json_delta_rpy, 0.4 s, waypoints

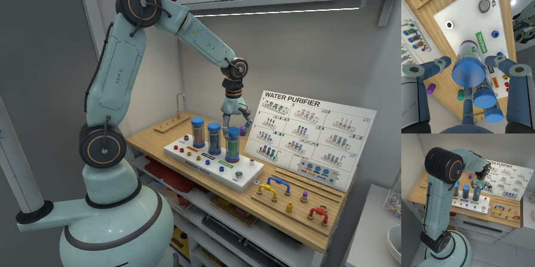R 159 -430 167, 0 0 -100, 23 97 0, 68, tips 0 -42 146, 37 21 146, -37 21 147. Base. Camera -599 -226 591, 87 -9 -48, -13 -99 -5

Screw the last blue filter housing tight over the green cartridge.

{"arm": {"position": {"x": 0.2, "y": -0.2, "z": -0.3}, "rotation": {"roll": -0.3, "pitch": 0.0, "yaw": 18.1}, "thumb": {"thumb_x": 0.0, "thumb_y": -0.2, "thumb_z": 0.0}, "index": {"index_x": 0.8, "index_y": 0.0, "index_z": 0.0}, "middle": {"middle_x": 0.1, "middle_y": -0.1, "middle_z": 0.1}}, "base": {"forward": 0.2, "left": 0.0, "turn_left": 0.0}}
